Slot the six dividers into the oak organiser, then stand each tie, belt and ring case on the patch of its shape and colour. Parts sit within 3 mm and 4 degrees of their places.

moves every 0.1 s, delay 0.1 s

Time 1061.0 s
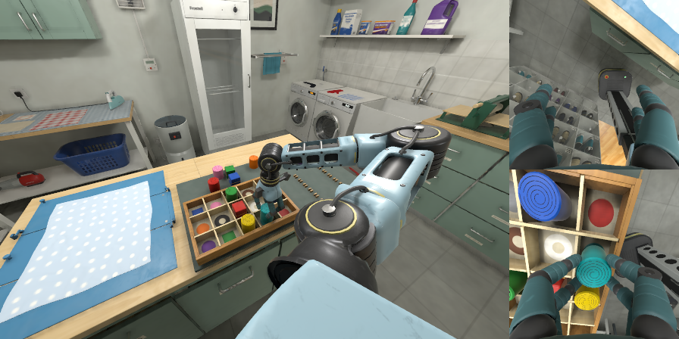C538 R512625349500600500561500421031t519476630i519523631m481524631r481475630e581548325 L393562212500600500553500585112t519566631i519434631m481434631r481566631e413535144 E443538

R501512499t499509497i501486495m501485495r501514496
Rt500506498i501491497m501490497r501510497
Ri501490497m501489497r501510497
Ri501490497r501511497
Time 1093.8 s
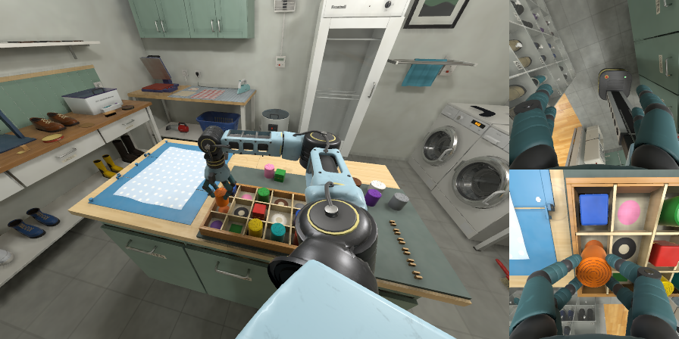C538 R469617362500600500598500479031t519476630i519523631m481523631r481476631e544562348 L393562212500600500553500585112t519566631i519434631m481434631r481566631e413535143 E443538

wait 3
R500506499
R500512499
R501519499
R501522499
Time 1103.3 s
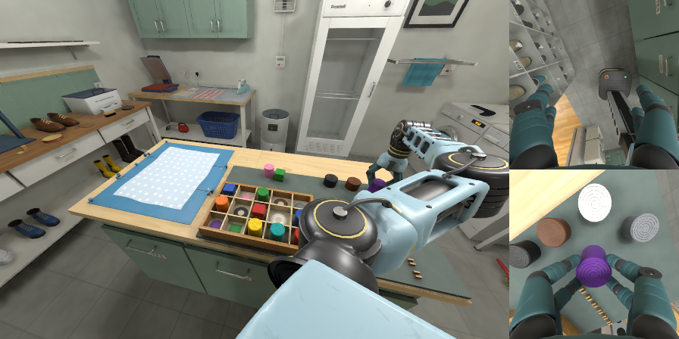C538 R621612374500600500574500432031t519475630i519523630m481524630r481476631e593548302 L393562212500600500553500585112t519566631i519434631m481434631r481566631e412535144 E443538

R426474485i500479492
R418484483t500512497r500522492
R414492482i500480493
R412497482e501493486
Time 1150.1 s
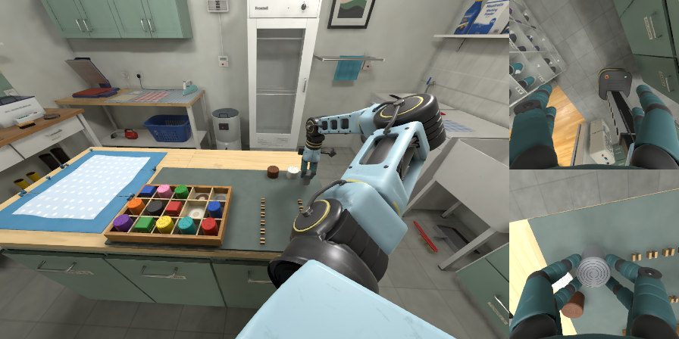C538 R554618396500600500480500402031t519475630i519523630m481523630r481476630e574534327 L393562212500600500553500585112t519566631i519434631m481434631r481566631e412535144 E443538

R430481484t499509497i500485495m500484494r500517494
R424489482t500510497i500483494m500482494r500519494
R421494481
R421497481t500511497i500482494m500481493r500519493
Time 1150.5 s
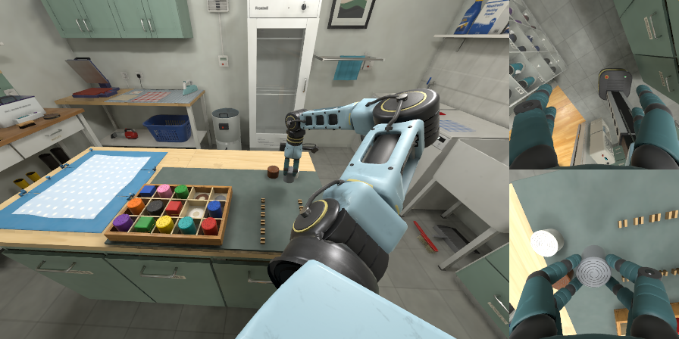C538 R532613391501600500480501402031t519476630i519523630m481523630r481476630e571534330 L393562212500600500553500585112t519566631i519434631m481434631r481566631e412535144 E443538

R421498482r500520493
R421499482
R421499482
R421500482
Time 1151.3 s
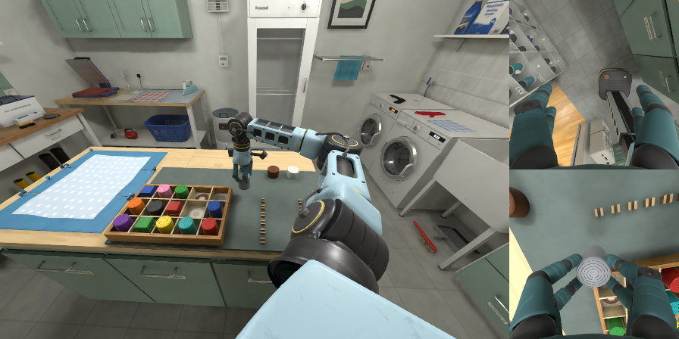C538 R483614380500600500479500402030t519476630i519523630m481523630r481476630e550568345 L393562212500600500553500585112t519566631i519434631m481434631r481566631e413535143 E443538

R438503484
R450506487
R463508490
R478507494
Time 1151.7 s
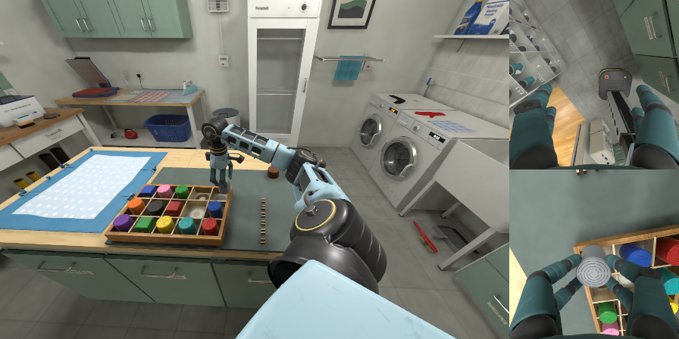C538 R466616376501600499479500402030t519476630i519523630m481523630r481476630e534578346 L393562212500600500553500585112t519566631i519434631m481434631r481566631e413535143 E443538

Rt499508498i501486495m501485495r501516495
R497502498t499506499i501489497m501488497r501513497
Ri501489497m501488497
Rm501487496r501513496
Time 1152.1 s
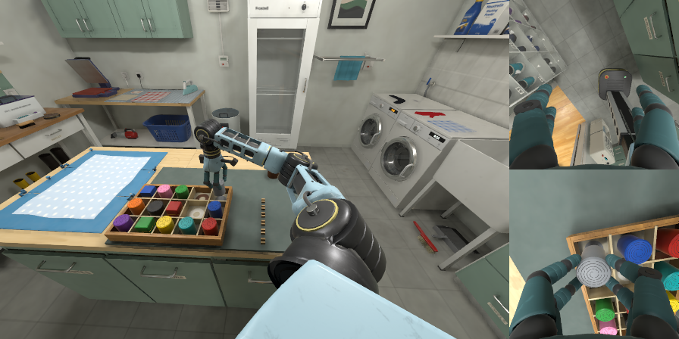C538 R463617375500600500479500402031t519475630i519523630m481523630r481476631e532579346 L393562212500600500553500585112t519566631i519434631m481434631r481566631e413535143 E443538

Ri501488497m501487496r501514496
hold
hold
Ri501489497m501488497r501513496
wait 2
R500505500
R500511500
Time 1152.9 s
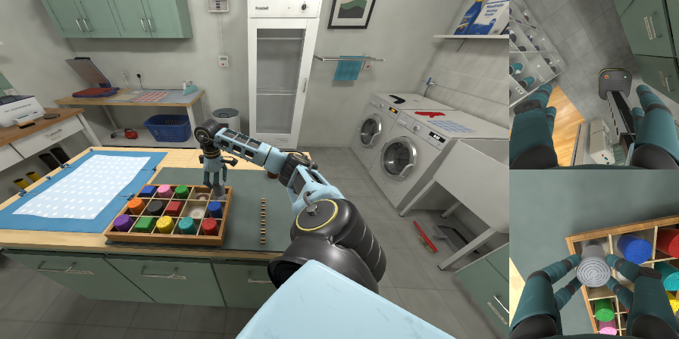C538 R463617375500600500479500402031t519475630i519523630m481524631r481476631e532579346 L393562212500600500553500585112t519566631i519434631m481434631r481566631e413535143 E443538

R500518500
R501521500
R501521499
R501520499
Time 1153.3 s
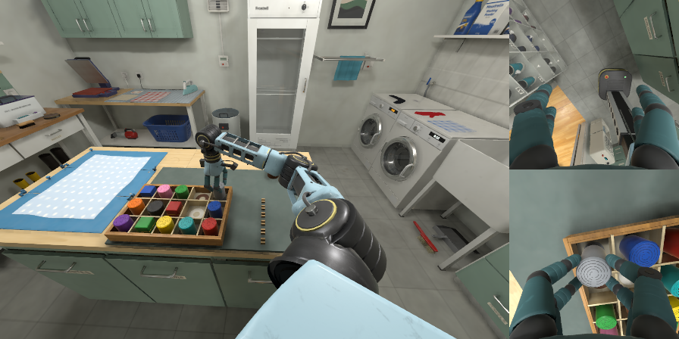C538 R463623376500600500479500402031t519475630i519523630m481524631r481476631e532581345 L393562212500600500553500585112t519566631i519434631m481434631r481566631e413535143 E443538

R501516499
R501512499
R501507499
hold
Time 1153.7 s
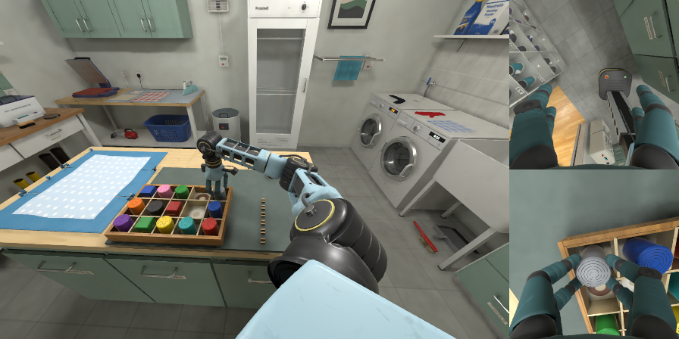C538 R463628375500600500479500402031t519475630i519523630m481524631r481476631e533582345 L393562212500600500553500585112t519566631i519434631m481434631r481566631e413535143 E443538

Rt499506498i501490497m501489496r501512496
Ri501490497r501512496
Ri501490497m501489497r501512497
Ri501488496m501487496r501514496
Rt500506499i501490497m501489497r501511497
Rt500502500i500497499m500496499r500504499
Rt500499500i500501500m500501500r500499500
Rt500497500i500503500m500503500r500497500
Rt500495500i500505500m500505500r500495500
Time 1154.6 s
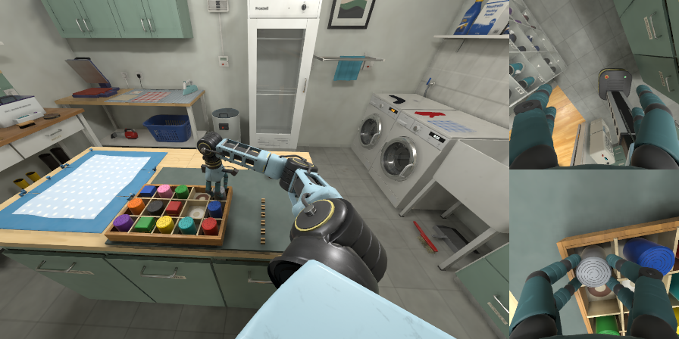C538 R463628376500600500479500402035t519474630i519525630m481525630r481474630e533582345 L393562212500600500553500585112t519566631i519434631m481434631r481566631e413535143 E443538

Rt500485500i500516500m500515500r500485500
Rt500487500i500516500r500485500
Rt500492501i500511501m500510501r500490501
hold
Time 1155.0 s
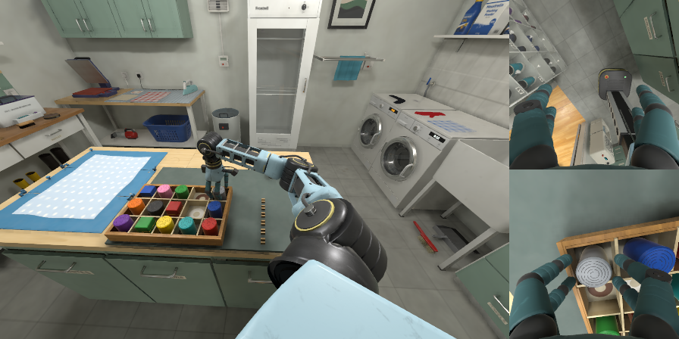C538 R463628376500600500479500402062t519461630i519539631m481538631r481461631e533582345 L393562212500600500553500585112t519566631i519434631m481434631r481566631e413535143 E443538

hold
R501497499i500499500
R502490500i500499500
R505481502
R515473506500499500500
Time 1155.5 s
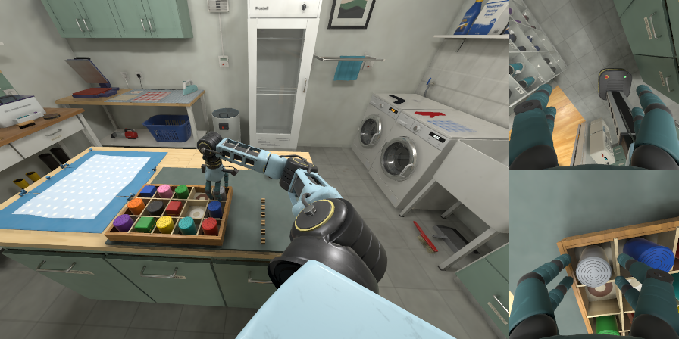C538 R463627376500600500479500402062t519461631i519540631m481539631r481460631e533581345 L393562212500600500553500585112t519566631i519434631m481434631r481566631e413535143 E443538

R526469511500498500500
R543470519500496500500
R556474525500496500500
R567482531500495500500
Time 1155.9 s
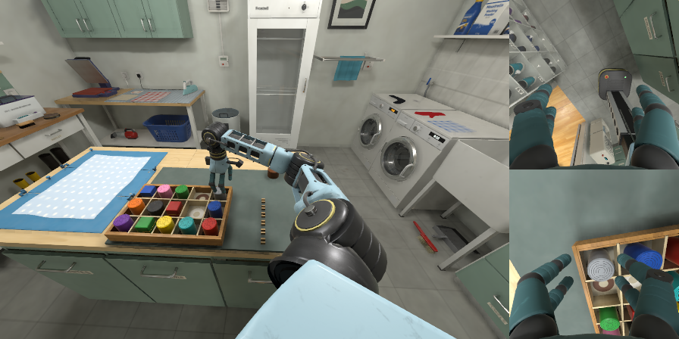C538 R471618380500600500482500402062t519461631i519539631m481539631r481460631e541575346 L393562212500600500553500585112t519566631i519434631m481434631r481566631e413535143 E443538

R573488533500496500500
R576493535500495500500
R577496535500496499500
R577497536500496499500
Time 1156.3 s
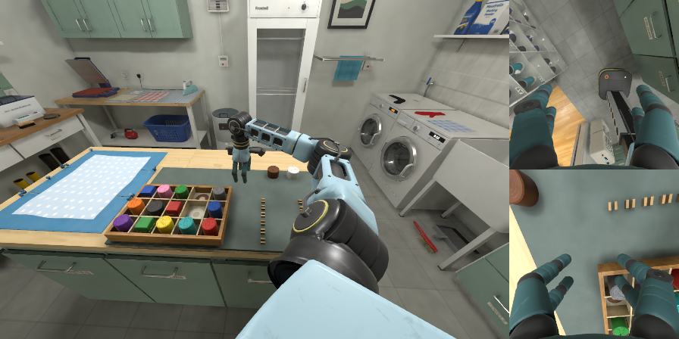C538 R493615390499600499487499401062t519461631i519539631m481539631r481460631e556562344 L393562212500600500553500585112t519566631i519434631m481434631r481566631e413535143 E443538

R577498536501496499500
R577498536501496500500
R578499536501496500500
R577501535501496500500
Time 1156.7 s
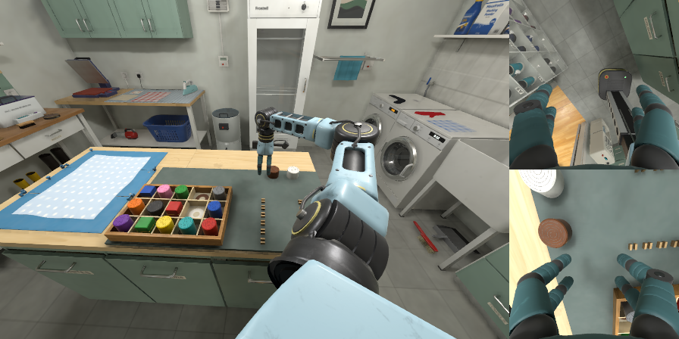C538 R520615404499600499492499400062t519461631i519539631m481539631r481460631e562550341 L393562212500600500553500585112t519566631i519434631m481434631r481566631e413535143 E443538

R574504533501496499500
R567509530501497499500
R558514526501497499500
R543520518
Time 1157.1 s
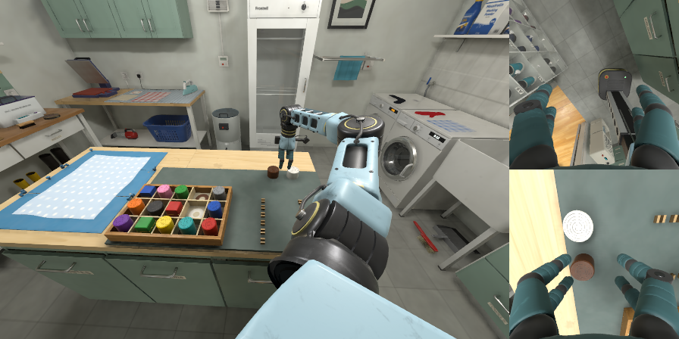C538 R539616413499600500495500400062t519461631i519539631m481539631r481460631e561552341 L393562212500600500553500585112t519566631i519434631m481434631r481566631e412535143 E443538

R529524511
R516519505
R507511501500500499500
hold
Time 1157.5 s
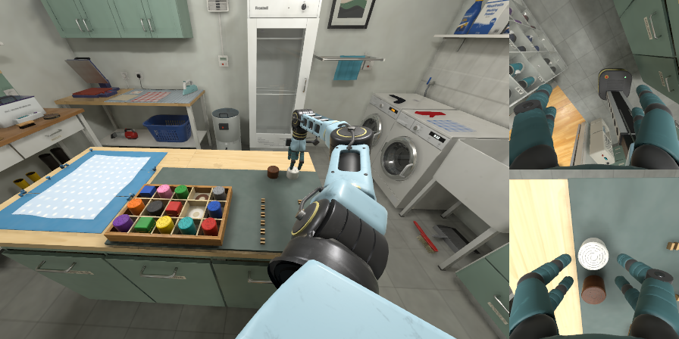C538 R549623417499600500496500400062t519461631i519539631m481539631r481460631e559557342 L393562212500600500553500585112t519566631i519434631m481434631r481566631e412535143 E443538

hold
hold
hold
hold
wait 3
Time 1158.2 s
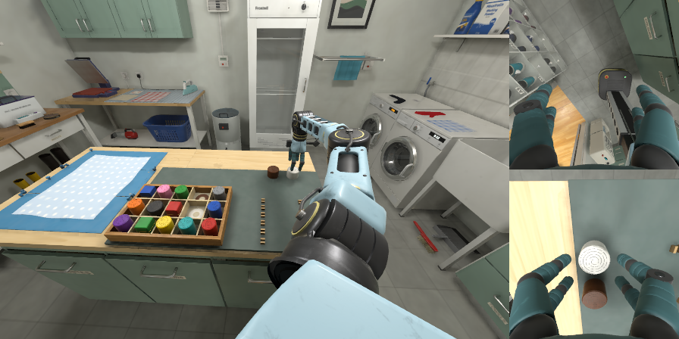C538 R549623418500600500496500400062t519461631i519539631m481539631r481460631e559558342 L393562212500600500553500585112t519566631i519434631m481434631r481566631e413535143 E443538

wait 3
R500506498
R500514498
R500520498
R500522499
R500519499
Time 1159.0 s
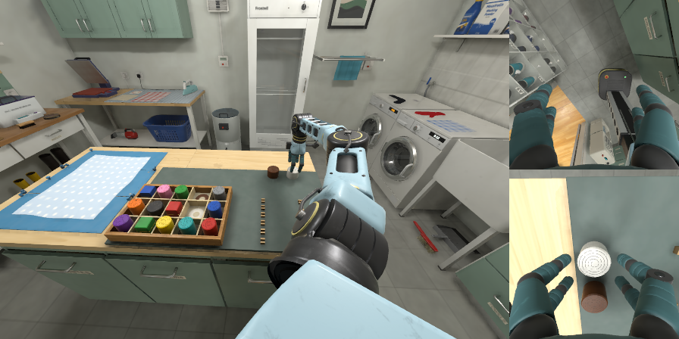C538 R549627417500600500496500400062t519461631i519539631m481539631r481460631e558560343 L393562212500600500553500585112t519566631i519434631m481434631r481566631e413535143 E443538

R500515499
R500509498
hold
hold
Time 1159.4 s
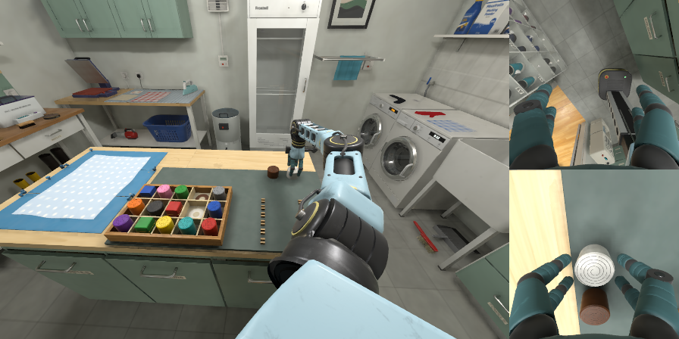C538 R549632418500600500496500400062t519461631i519539631m481539631r481460631e558563343 L393562212500600500553500585112t519566631i519434631m481434631r481566631e413535143 E443538

hold
hold
Rt500510500i500490500m500490500r500511500
Rt500507499i500489499m500489499r500511499
Rt500503500i500496500m500496500r500504500
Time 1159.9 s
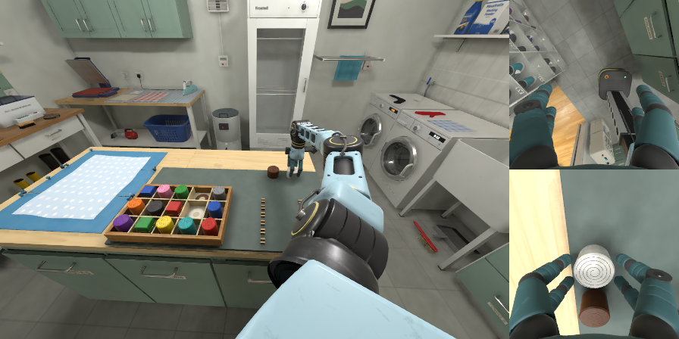C538 R549633417500600500496500400050t519467631i519533631m481534631r481467631e558563343 L393562212500600500553500585112t519566631i519434631m481434631r481566631e413535143 E443538

Rt500504500i500496500m500496500r500504500
Rt500511498i500485497m500484497r500516497
Rt500522494i500470490m500469490r500531490
Rt500522493i500467488m500467487r500533487
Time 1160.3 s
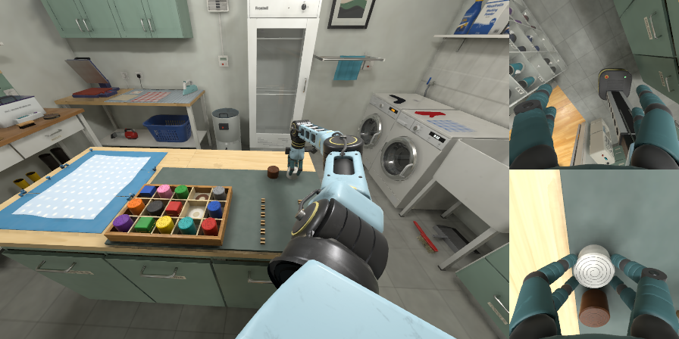C538 R549633417500600500496500400041t519472630i519529631m481529631r481471631e558563343 L393562212500600500553500585112t519566631i519434631m481434631r481566631e413535143 E443538

Rt500514496i500478493m500478493r500522493
R501495499t499506499i500489497m500489497r500511497
R501487499t499502500i500494499m500493499r500506499
R501477499t499502500i500495499m500495499r500505499
R500466498m500494499
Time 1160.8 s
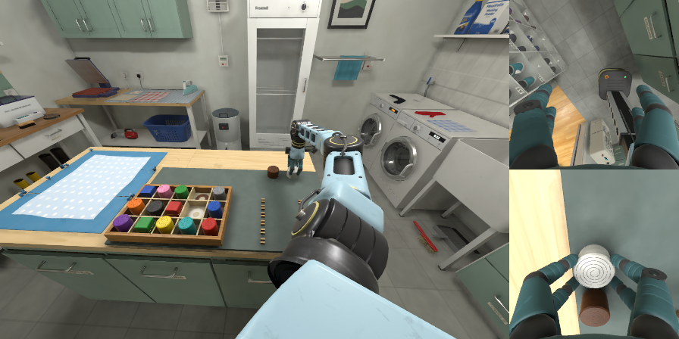C538 R549631418500600500496500400042t519471631i519529631m481529631r481471631e558561343 L393562212500600500553500585112t519566631i519434631m481434631r481566631e413535143 E443538

R498457496t500505499i500492498m500492498r500508498
R493450493m500491498r500509498
R480450486i500491498m500490498r500510498
R463454477
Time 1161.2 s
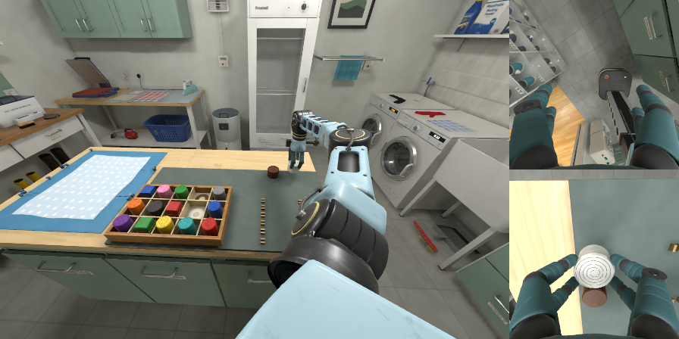C538 R547618417500600500496500400042t519471631i519529630m481529631r481470631e561554341 L393562212500600500553500585112t519566631i519434631m481434631r481566631e412535143 E443538

R447464467e512471490
R435475460
R428485456
R425492454
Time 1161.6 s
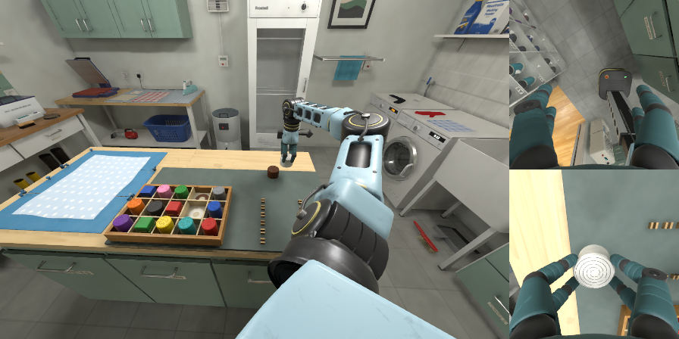C538 R532607408501600500496500400042t519471631i519529630m481529631r481470631e564545339 L393562212500600500553500585112t519566631i519434631m481434631r481566631e412535143 E443538

R423496454
R422498453
R422499454
R423499454
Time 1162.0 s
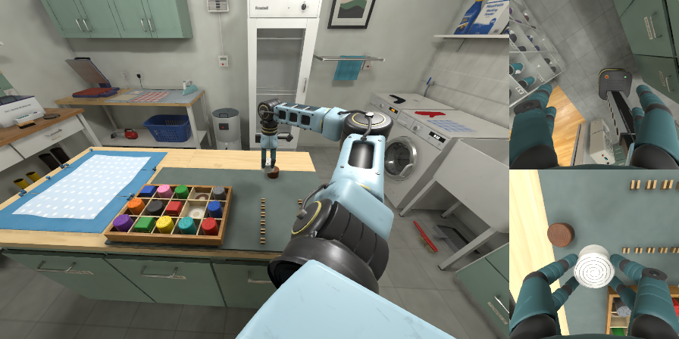C538 R508606394501600500496500400042t519471631i519529630m481529631r481470631e561551341 L393562212500600500553500585112t519566631i519434631m481434631r481566631e413535144 E443538

R423499455
R423498455e447564514
R422498454e442544512
R422498454e440523511
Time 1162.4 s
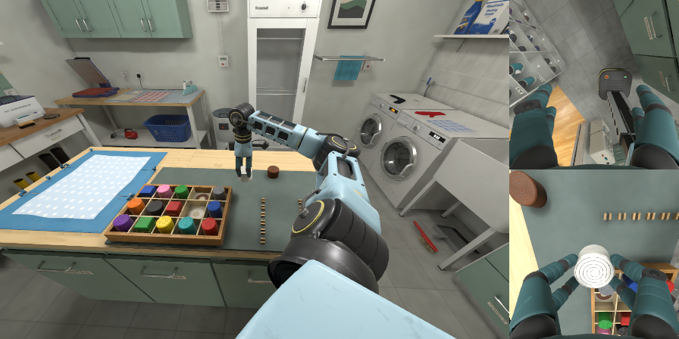C538 R484607380500600500496500400042t519471631i519529630m481529631r481470631e548570345 L393562212500600500553500585112t519566631i519434631m481434631r481566631e413535143 E443538

R422500454e440508509
R423504454e438503506
R427511456e441502502
R433521460e445506497
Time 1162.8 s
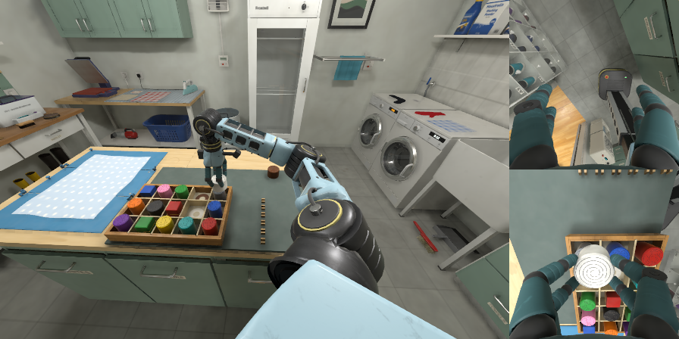C538 R460607366501600500496500400042t519471631i519529630m481529631r481470631e529573348 L393562212500600500553500585112t519566631i519434631m481434631r481566631e413535143 E443538

R446532468
R463542477
R480547486
R492546493
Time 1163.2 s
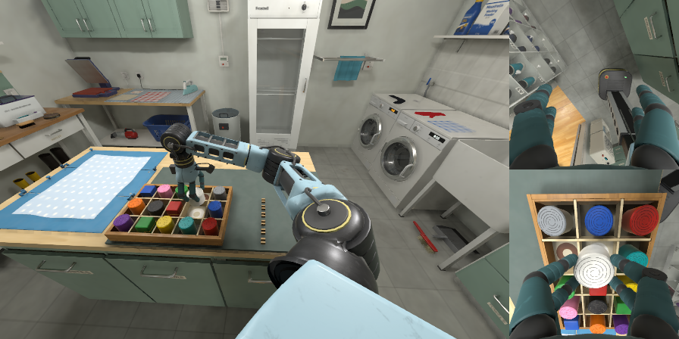C538 R444617357501600500496500400042t519471631i519529630m481529631r481470631e518577346 L393562212500600500553500585112t519566631i519434631m481434631r481566631e413535143 E443538

R499540498
R501531500
R502521500
hold
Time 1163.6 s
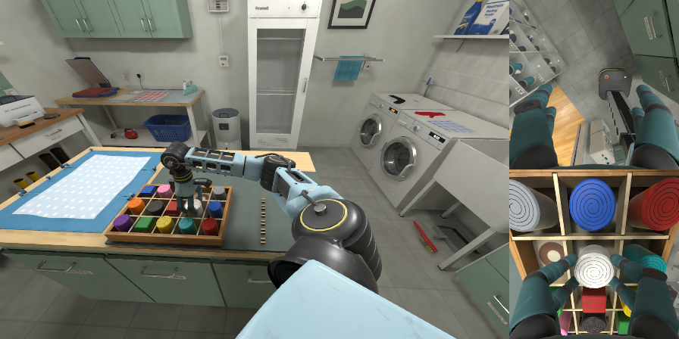C538 R442629356500600500496500400042t519471631i519529630m481529631r481470631e518580344 L393562212500600500553500585112t519566631i519434631m481434631r481566631e413535143 E443538

hold
hold
R501500499
hold
